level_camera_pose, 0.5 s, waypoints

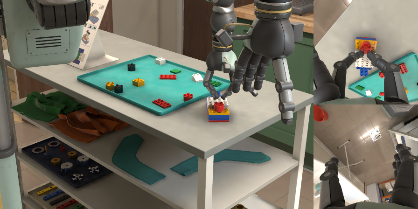R 189 358 838, 0 100 0, -29 0 96, 126, tips 0 -75 145, 23 74 147, 0 74 147, -23 74 147. L 189 614 1471, -1 100 0, -100 -1 1, 6, tips 0 12 145, 23 -104 127, 0 -12 147, -23 -102 130. Base. Camera 702, 0 40 92, 100 1 0
R547589459500600500471500596126t500500500i500500500m500500500r500500500 L547654618499600500400499501006t500500500i500500500m500500500r500500500 B500500500

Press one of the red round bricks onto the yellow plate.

L547656618500600500400500501003t500499500i500501500m500502499r500497497
